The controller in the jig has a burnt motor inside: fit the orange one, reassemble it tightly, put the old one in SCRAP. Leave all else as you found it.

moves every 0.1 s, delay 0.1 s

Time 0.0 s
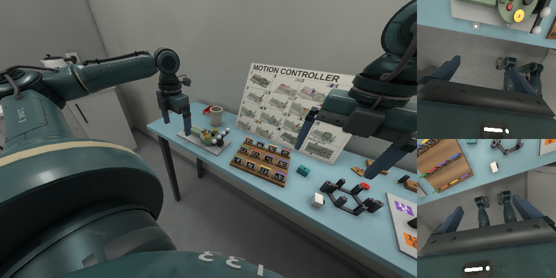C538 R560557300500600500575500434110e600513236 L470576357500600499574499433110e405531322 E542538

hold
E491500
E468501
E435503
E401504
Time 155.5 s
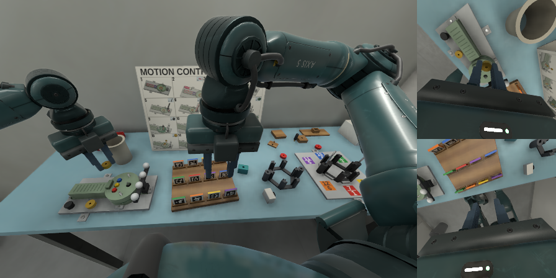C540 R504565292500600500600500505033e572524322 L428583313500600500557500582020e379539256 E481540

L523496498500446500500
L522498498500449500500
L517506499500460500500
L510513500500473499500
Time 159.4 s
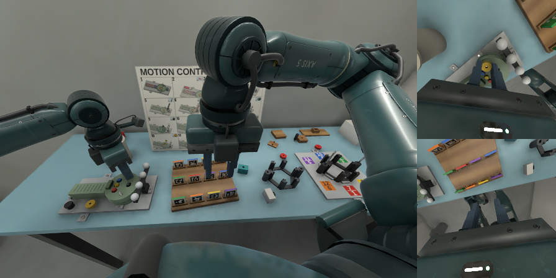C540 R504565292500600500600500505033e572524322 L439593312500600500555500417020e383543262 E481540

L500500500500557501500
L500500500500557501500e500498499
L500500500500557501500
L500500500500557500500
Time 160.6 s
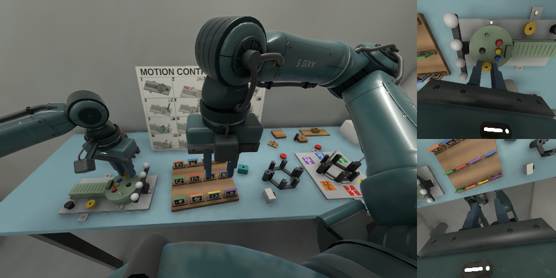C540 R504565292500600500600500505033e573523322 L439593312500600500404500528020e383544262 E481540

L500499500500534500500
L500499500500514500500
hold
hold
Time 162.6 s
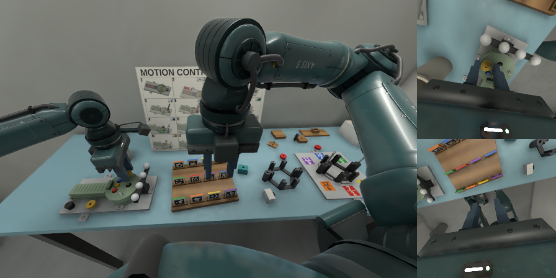C540 R504565292500600500600500505033e572524322 L439593312500600500529500404028e383543262 E481540

L500500500500441499500
L500499500500441499500
L500500500500442500500
L500500500500442500500e500499500
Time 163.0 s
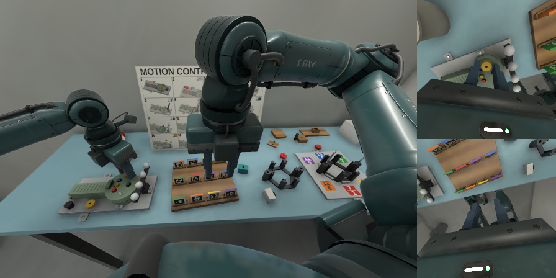C540 R504565292500600500600500505033e572524322 L439593312500600500591500458028e383542262 E481540

L500500500500441500500
L500500500500441500500e499498499
L500501500500441500500
L500500500501442500500
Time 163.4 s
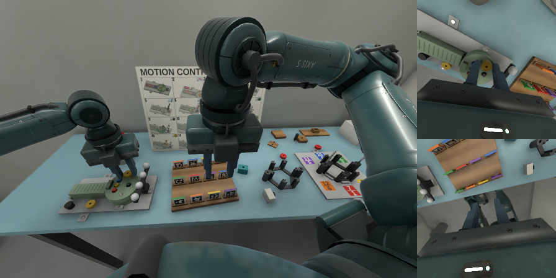C540 R504565292500600500600500505033e572524322 L439593312500600500592500539028e383542262 E481540

Re500501500 L500500500501442500500e499497499
L500500500500441499500
L500500500500441499500
L500500500500446500500
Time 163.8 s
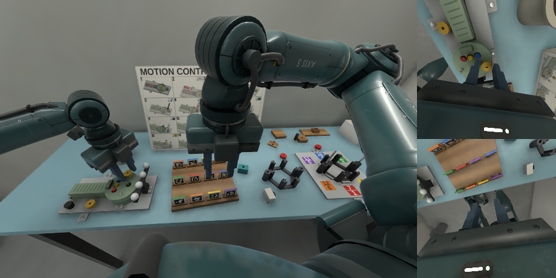C540 R504565292500600500600500505033e572524322 L439593312500600500533500594028e383541262 E481540

L500500500500464500500
hold
hold
hold
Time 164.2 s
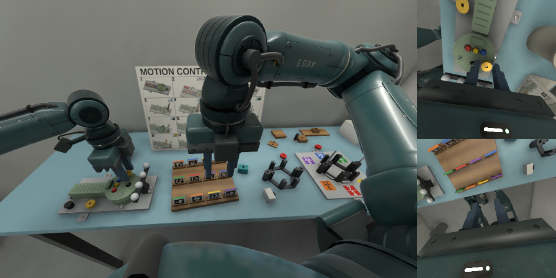C540 R504565292500600500600500505033e572524322 L439593312500600500491500600028e383542262 E481540

L500500500500503500484
L500500500500509500500e500497500
L500500500500528500500
L500500500500546500500
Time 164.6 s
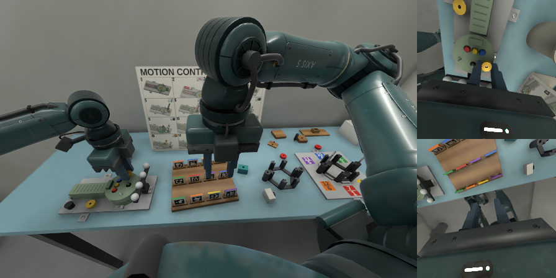C540 R504565292500600500600500505033e572524322 L439593312500600500501500600021e383542262 E481540

L500500500500556500500
Re500500499 L500500500500559500500e500499500
L500500500500559500500
L500500500500559501500
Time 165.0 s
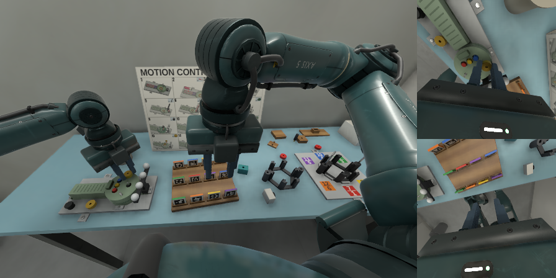C540 R504565292500600500600500505033e572523322 L439593312500600500572500570020e383542262 E481540

L500500500500559501500
L500500500500559500500
L500500500500559500500e500499500
L500500500500559501500
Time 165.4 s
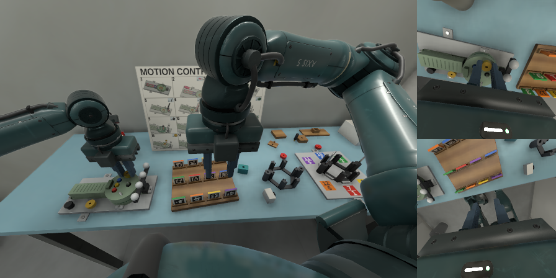C540 R504565292500600500600500505033e573523322 L439593312500600500600500493020e383543262 E481540

L500500500500558501500
L500499500500558500500
Re500500499 L500499500500558500500e500499500
L500499500500559501500
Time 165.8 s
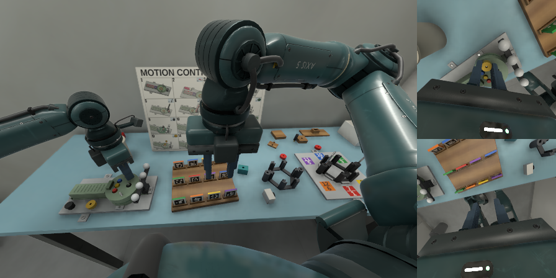C540 R504565292500600500600500505033e573524322 L439593312500600500562500421020e383544262 E481540

L500499500500559501500
L500499500500559500500
L500499500500559500500e500499500
Re499503501 L500499500500558500500
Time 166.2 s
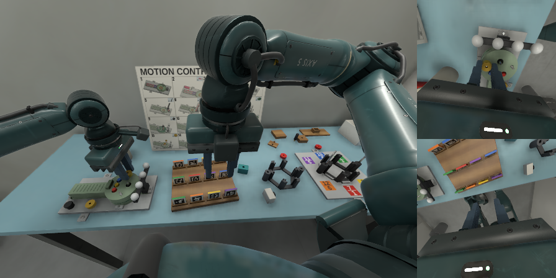C540 R504565292500600500600500505033e573523321 L439593312500600500482500402020e383543262 E481540

L500499500500558500500
L500499500500558500500e500500500
L500499500500559501500
L500499500500558501500
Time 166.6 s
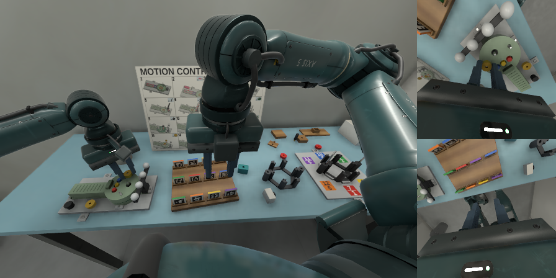C540 R504565292500600500600500505033e572524322 L439593312500600500415500447020e383543262 E481540

L500499500500558500500
L500499500500558500500e500499501
L500499500500558501500
L500499500500555501500
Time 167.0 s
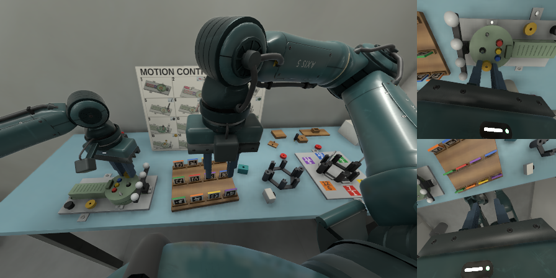C540 R504565292500600500600500505033e572524322 L439593312500600500404500527020e383544262 E481540

L500499500500536500500
L500499500500515500500
hold
hold
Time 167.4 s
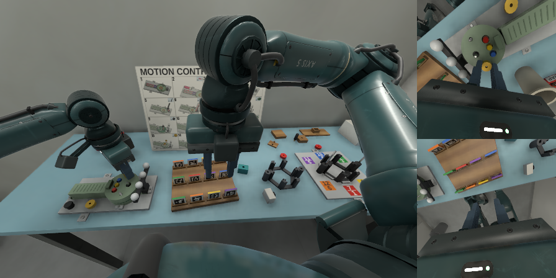C540 R504565292500600500600500505033e572524322 L439593312500600500424500565020e383544262 E481540

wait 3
L500498500
hold
hold
L500498500500497500510
L500498500500491500508
L500499499500473500500e500497501
L500501499500454500500
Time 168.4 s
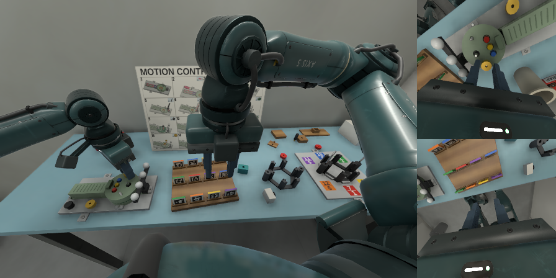C540 R504565292500600500600500505033e572524322 L439592312500600500420500560028e383544262 E481540

L499501500500444500500
L499500500500442500500e500498501
L500500500500441500500
L501500500500441500500
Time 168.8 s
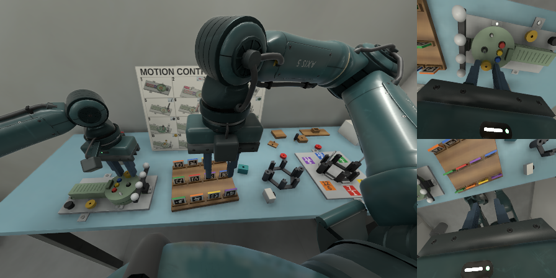C540 R504565292500600500600500505033e572524322 L439593312500600500400500492028e383544262 E481540

Re500500499 L500501500500441500500e500498500
L500500500500441500500
L500499500500441500500
L500499500500441499500
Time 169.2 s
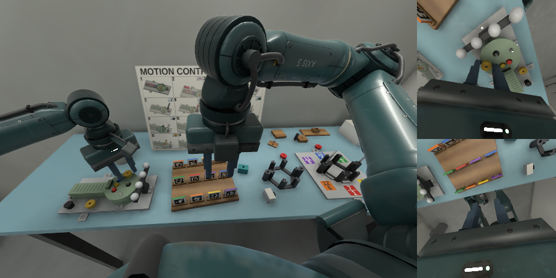C540 R504565292500600500600500505033e572523322 L439592312500600500439500420028e383542262 E481540

L500500500500442500500e499499499
L500501500500442500500
L500500500500442500500
L500500500500441500500e499499499
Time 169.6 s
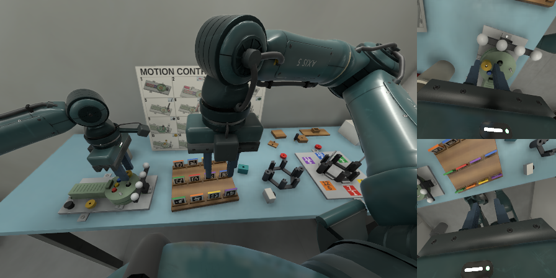C540 R504565292500600500600500505033e573523322 L439592312500600500518500402028e383542262 E481540

L500500500500441500500
L500500500500441500500
L500500500500442500500e499498499
L500500500501442500500
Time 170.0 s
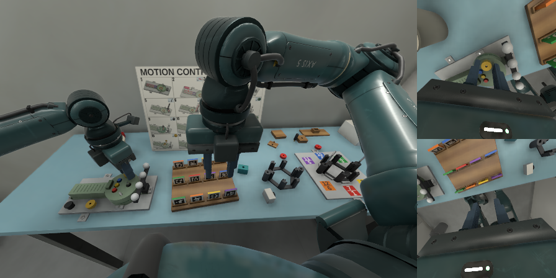C540 R504565292500600500600500505033e573523322 L439593312500600500586500448028e383543262 E481540

L500500500501441500500
Re500500499 L500501500500441499500e500498500
Re500505501 L500500500500442499500
L500499500500442500500
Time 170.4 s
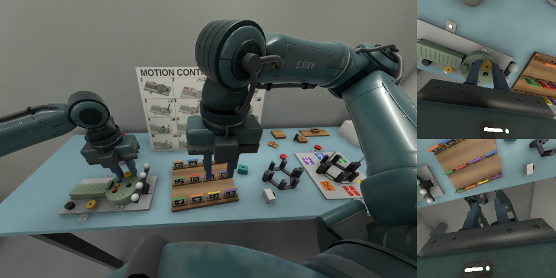C540 R504565292500600500600500505033e573523322 L439593312500600500596500529028e383542262 E481540

L500499500500442500500
L500500500500441500500
L500500500500441500500e500498500
L500500500500445500500
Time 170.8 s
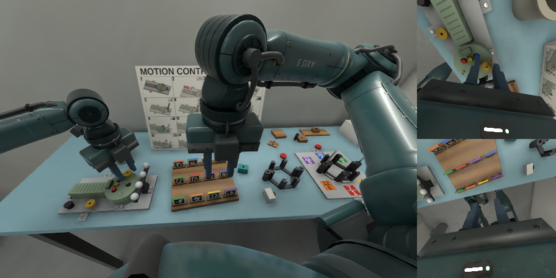C540 R504564292500600500600500505033e572524322 L439592312500600500543500590028e383541262 E481540

L500500500501464500500
hold
hold
hold
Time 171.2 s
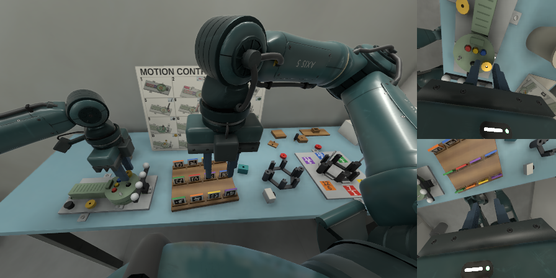C540 R504565292500600500600500505033e572524322 L439593312500600500491500600028e383541262 E481540

hold
hold
L500501500
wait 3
L500500500500503500484
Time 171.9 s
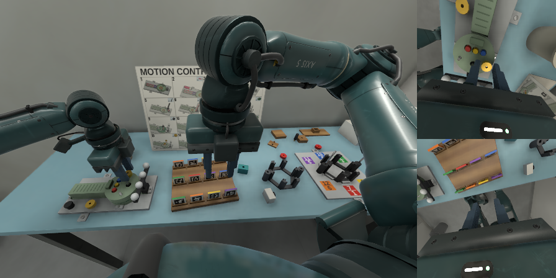C540 R504565292500600500600500505033e572524322 L439593312500600500492500600028e383541262 E481540

L500500500500509500500
L500500500500527500500
L500500500499546500500e500499500
L500500500499557500500
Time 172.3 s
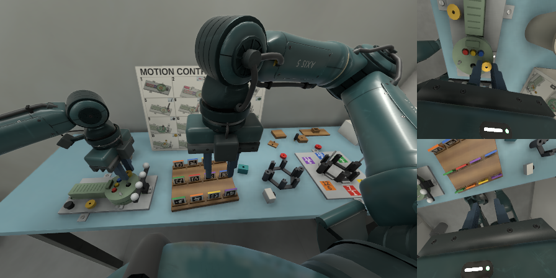C540 R504565292500600500600500505033e572524322 L439593312500600500518500598020e383542262 E481540

L500500500499558500500
L500500499500559500500
L500500499500559500500e500500500
L500500499500559501500
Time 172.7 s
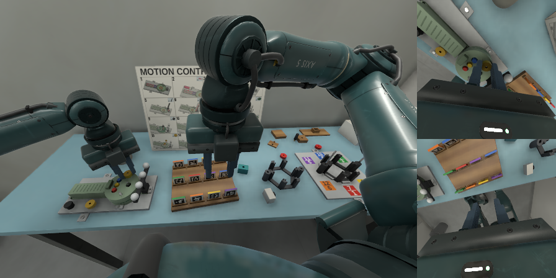C540 R504565292500600500600500505033e572524322 L439593312500600500585500552020e383542262 E481540

L500500499500558501500
L500500499499559501500
L500500499499559501500e501499500
L499500499499559501500
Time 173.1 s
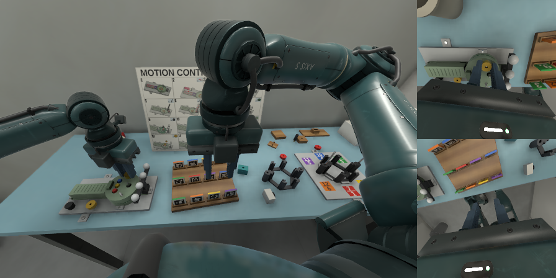C540 R504565292500600500600500505033e572524322 L439594312500600500596500472020e383543262 E481540

L499500499500559501500
L499500499500558501500
L499500499500558501500e500499500
L499500499500559501500
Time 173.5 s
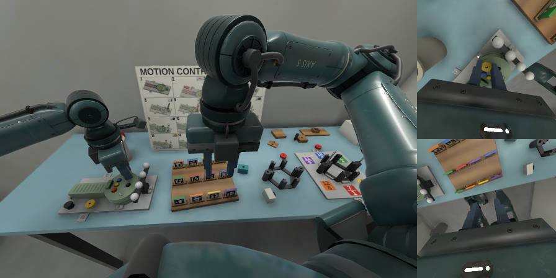C540 R504565292500600500600500505033e572524322 L439593312501600500544500410020e383543262 E481540

L499500500500559501500
L499500500500559501500
Re500500499 L499500500500558501500e500498500
L499500500500558501500
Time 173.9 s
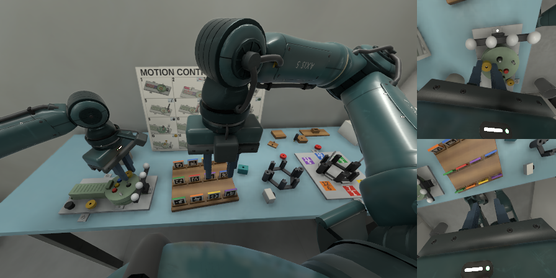C540 R504565292500600500600500505033e572524322 L439593312501600500462500408020e383544262 E481540

L499500500500558501500
L499500500500559501500
L499500500500558501500e500499500
L499500500500559500500
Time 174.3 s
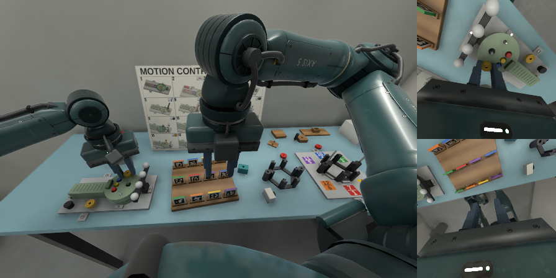C540 R504564292500600500600500505033e572524322 L439593312500600500406500466020e383543262 E481540

L499500500500558500500
L499500500500559500500e500500501
L500500500500555500500
L500500500500535500500
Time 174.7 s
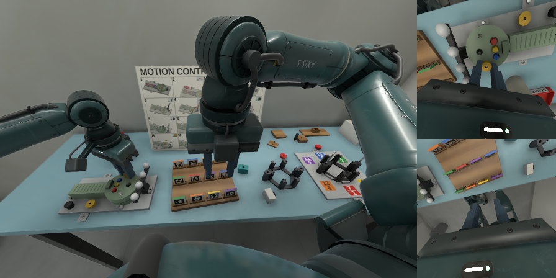C540 R504565292500600500600500505033e572524322 L439593312500600500412500547020e383544262 E481540

L500500500500514500500
hold
hold
L500500500500497500510
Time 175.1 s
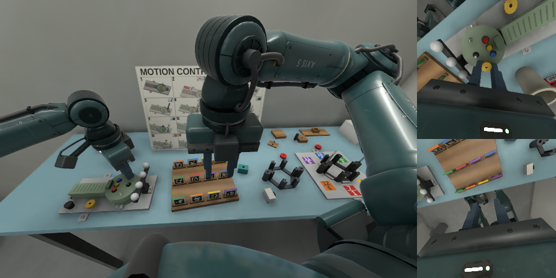C540 R504565292500600500600500505033e572524322 L439593312500600500424500565020e383544262 E481540

L500500500500490500508
L500500500500472500500
L500500500501454500500e500498501
L500500500501444500500
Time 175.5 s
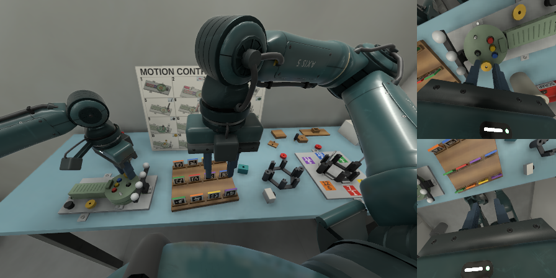C540 R504565292500600500600500505033e572524322 L439593312500600500409500542028e383544262 E481540

L500500500500442500500
L500500500500441500500e500499501
L500500500500441500500
L500500500500442500500e500498501
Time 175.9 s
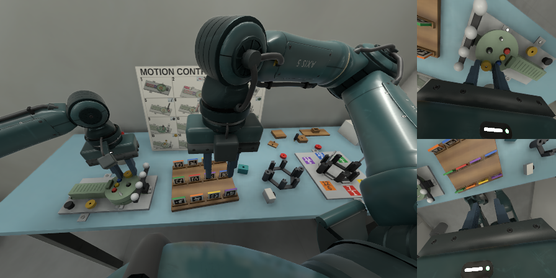C540 R504565292500600500600500505033e572524322 L439593312500600500408500461028e383544262 E481540

L500500500500442499500
L500500500500441500500e500498501
L500500500500441500500
L500500500500442500500
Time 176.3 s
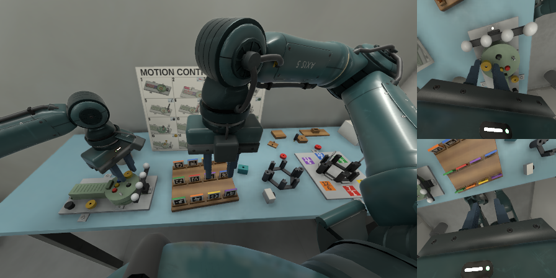C540 R504565292500600500600500505033e572524322 L439594312500600500467500406028e383544262 E481540

Re500500499 L500500500500442500500e500498499
L500500500500441500500
L500500500501442500500
L500500500500441500500
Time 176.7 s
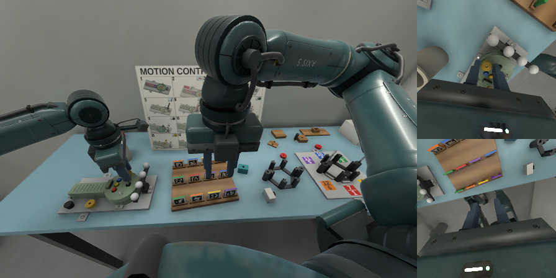C540 R504564292500600500600500505033e572523322 L439593312500600500548500412028e383542262 E481540

L500500500500441500500e500498500
L501500500500442500500
L500500500501442500500
L500501500500441499500e499499499
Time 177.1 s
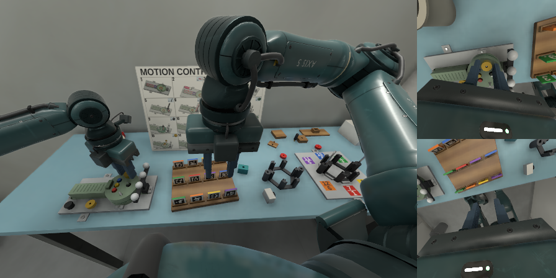C540 R504565292500600500600500505033e572523322 L439593312500600500597500476028e383542262 E481540

L500500500500441499500
L500500500500441500500
L500501500500441500500e500499499
L500500500500442500500
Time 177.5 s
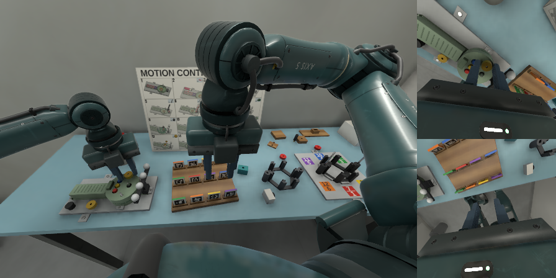C540 R504566292500600500600500505033e573524322 L439594312500600500582500557028e383543262 E481540

L500499500500442500500
L500498500501441500500
L500500500501445500500e499498499
L500501500500465500500
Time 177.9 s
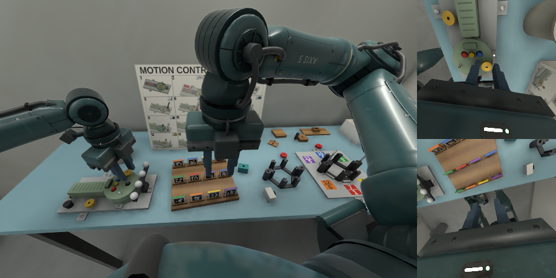C540 R504564292500600500600500505033e572523321 L439592312500600500513500599028e383541262 E481540

L500501500500486500500
hold
hold
L500499500500503500484
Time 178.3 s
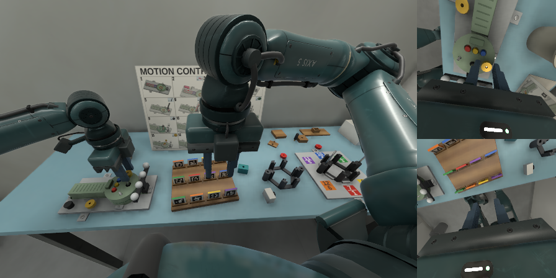C540 R504564292500600500600500505033e572523322 L439593312500600500491500600028e383541262 E481540

L500499500500510500500
L500500500500528500500
L500500500500546500500
L500500500499556500500e500499500
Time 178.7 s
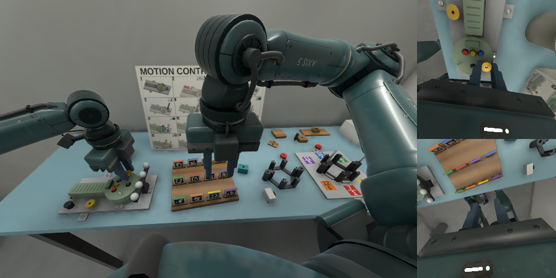C540 R504564292500600500600500505033e572523322 L439593312500600500519500598020e383541262 E481540

L500500500499558500500
L500500500500558500500
L500500499500559501500
L500500499500559501500e500500500
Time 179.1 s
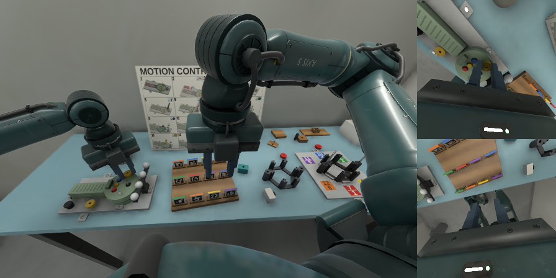C540 R504564292500600500600500505033e572523321 L439593312500600500585500553020e383542262 E481540

L500500499500558501500
L500500499499558501500
L500500499499559501500e500498500
L500500499500559501500
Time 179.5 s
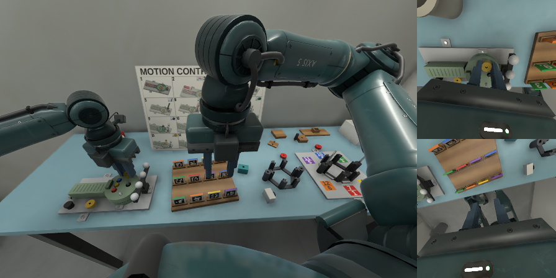C540 R504565292500600500600500505033e573523321 L439593312500600500596500472020e383543262 E481540

L499500499500559501500
L499500499500559501500
L499500499500558501500
L499500500500559501500e500499500
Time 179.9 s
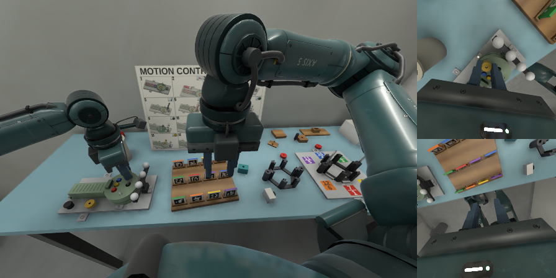C540 R504564292500600500600500505033e572523321 L439593312501600500543500410020e382543262 E481540

L499500500500558501500
L499500500500559501500
L499500500500559501500
L499500500500558501500e500497499
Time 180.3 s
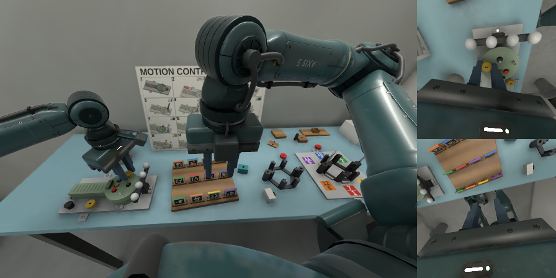C540 R504565292500600500600500505033e572523322 L439593312501600500462500408020e383543262 E481540

L499500500500558501500
L499500500500558501500
L499500500500559501500
L499500500500559501500
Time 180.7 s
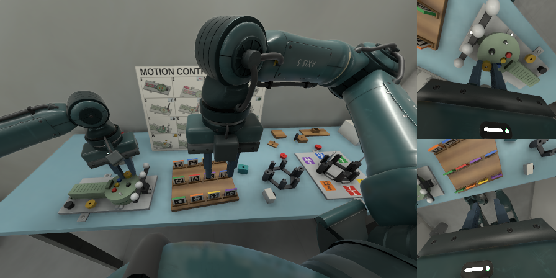C540 R504565292500600500600500505033e572523322 L439593312500600500406500466020e383543262 E481540

L499500500500559501500e500499501
L499500500500558500500
L500501500500555500500
L500501500500536500500
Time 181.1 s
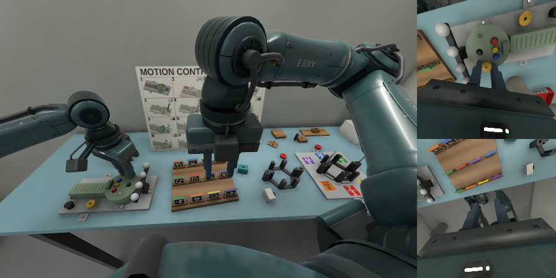C540 R504565292500600500600500505033e572523322 L439593312500600500412500547020e383544262 E481540

hold
hold
hold
L500500500501494500510
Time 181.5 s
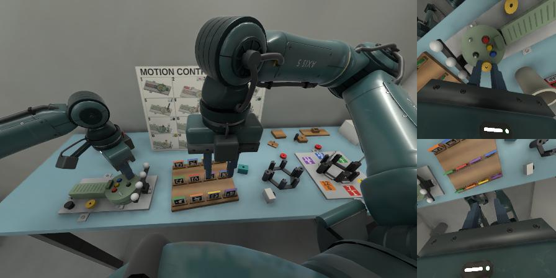C540 R504565292500600500600500505033e572523322 L439593312500600500424500565020e383544262 E481540

L500500500501486500508e498498499
L500500500500468500500
L500500500500452500500
L500500500500443500500e500498501
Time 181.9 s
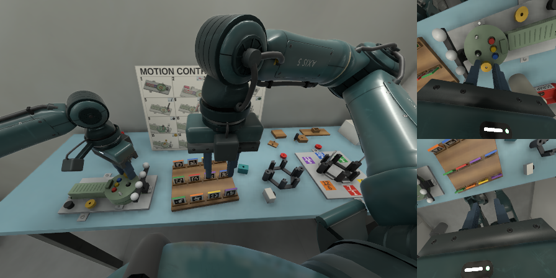C540 R504564292500600500600500505033e573523322 L439593312500600500407500538028e383543262 E481540

L500500500500442500500
L500500500500441500500
L500500500500441500500e500499501
L500500500500441500500
